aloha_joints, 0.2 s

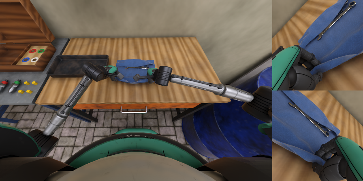R joints 54 46 -76 122 20 -78 73, 440 -84 814, 1 -1 -100, 100 6 1, 0, tips 16 46 121, 21 58 124, 4 58 124, -13 56 122, -28 58 109. L joints 13 29 -25 122 15 -77 26, 456 129 814, 1 -2 -100, -98 20 -1, 0, tips 15 -47 121, 22 -59 125, 4 -57 124, -12 -56 122, -28 -58 109. Torso joints 250. Base. Head 0 54. Camera 120 0 1284, 48 0 -88, 0 -100 0
[0.226, 0.499, -0.445, 2.126, 0.264, -1.344, 0.448, 0.00, 0.015, -0.047, 0.121, 0.022, -0.059, 0.125, 0.004, -0.057, 0.124, -0.012, -0.056, 0.122, -0.028, -0.058, 0.109, 0.950, 0.800, -1.330, 2.135, 0.357, -1.362, 1.274, 0.00, 0.016, 0.046, 0.121, 0.021, 0.058, 0.124, 0.004, 0.058, 0.124, -0.013, 0.056, 0.122, -0.028, 0.058, 0.109, 0.250, 0.000, 0.000, 0.000, -0.001, 0.951]

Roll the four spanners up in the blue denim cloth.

[0.226, 0.498, -0.448, 2.120, 0.264, -1.344, 0.446, 0.00, 0.019, -0.069, 0.109, 0.020, -0.041, 0.118, 0.004, -0.052, 0.122, -0.012, -0.055, 0.122, -0.027, -0.057, 0.109, 0.949, 0.799, -1.331, 2.131, 0.359, -1.360, 1.274, 0.00, 0.019, 0.069, 0.110, 0.020, 0.041, 0.119, 0.004, 0.053, 0.122, -0.013, 0.055, 0.122, -0.027, 0.057, 0.109, 0.250, 0.000, 0.000, 0.000, -0.001, 0.950]
